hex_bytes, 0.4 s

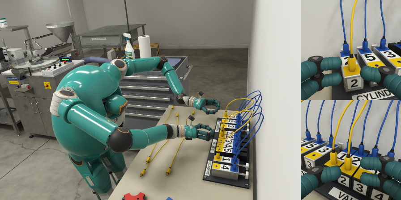R 244 647 960, 98 15 12, 13 -9 -99, 23, tips 0 -21 130, 12 19 130, -12 19 131. L 332 653 1183, 84 13 -53, -54 10 -83, 23, tips 0 21 129, 12 -19 131, -12 -19 130. Base. Camera 737, -4 43 90, 100 10 0

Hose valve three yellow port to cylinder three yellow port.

7D2AA6415BBE833712D0E80080080080080080080080080087D73654E4C85DDB24D25800800800800800800800800800800800800
